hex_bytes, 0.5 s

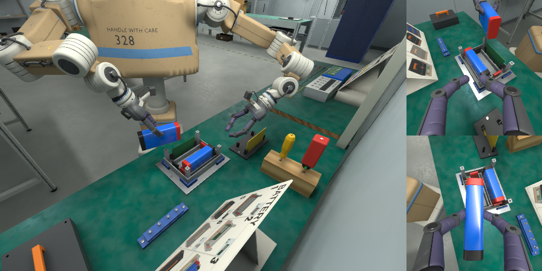R -152 391 511, 45 87 21, 44 -1 -90, 28, tips 0 -23 145, 0 22 146. L 108 406 528, -73 64 -22, -28 0 96, 18, tips 0 18 146, 0 -17 147. Base. Camera 578, 1 63 78, 100 -2 0

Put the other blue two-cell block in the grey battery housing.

806802804800800800E568008008008008008007F97FF7FC800800800DC280080080080080080087882AA5B
